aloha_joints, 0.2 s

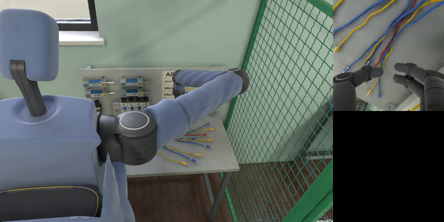R joints 83 55 -113 87 -67 -10 95, 739 -538 100, -1 -14 -99, 88 46 -8, 23, tips 0 -23 159, 15 22 160, -15 22 160. Torso joints 915. Base. Camera -428 -253 1289, 73 -11 -68, -11 -99 5
[1.452, 0.955, -1.968, 1.526, -1.166, -0.168, 1.665, 0.15, 0.000, -0.023, 0.159, 0.015, 0.022, 0.160, -0.015, 0.022, 0.160, 0.915, 0.000, 0.000, 0.000]

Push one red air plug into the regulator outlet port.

[1.424, 1.009, -1.958, 1.489, -1.127, -0.159, 1.717, 0.15, 0.000, -0.024, 0.159, 0.015, 0.022, 0.160, -0.015, 0.022, 0.160, 0.914, 0.000, 0.000, 0.000]
